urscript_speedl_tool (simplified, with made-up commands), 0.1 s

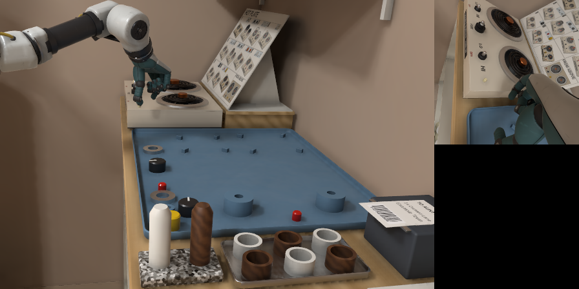R -161 272 1124, 1 100 1, 37 -1 93, 34, tips 15 13 114, 15 80 113, 6 44 73, -10 41 65, -21 39 59. Base. Camera 369, 2 32 95, 100 -6 0

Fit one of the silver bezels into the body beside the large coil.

speedl(in_tool([-0.127, -0.171, 0.067, 0.02, 0.00, -0.39]), a=5)
rq_move(161)
set_thumb([0.000, 0.000, 0.000])
set_index([0.000, 0.000, 0.000])
set_middle([0.000, 0.010, 0.000])
set_ring([0.000, 0.000, 0.000])
set_little([-0.001, 0.000, 0.010])
set_base([0.000, 0.000, 0.00])
